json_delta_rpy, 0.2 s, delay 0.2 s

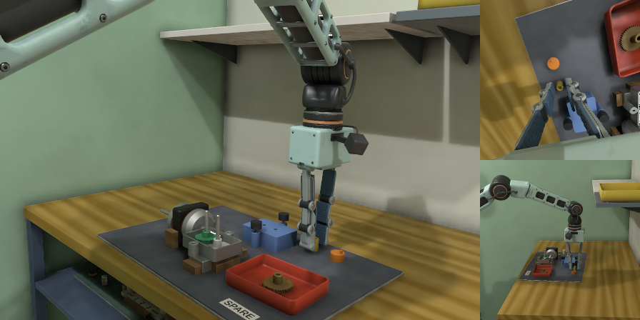R 660 83 35, 0 0 -100, -100 2 0, 24. Base. Camera 95 -313 288, 68 71 -19, 72 -69 3

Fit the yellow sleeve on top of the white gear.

{"arm": {"position": {"x": 0.1, "y": 0.7, "z": 0.6}, "grip": 0.06}}
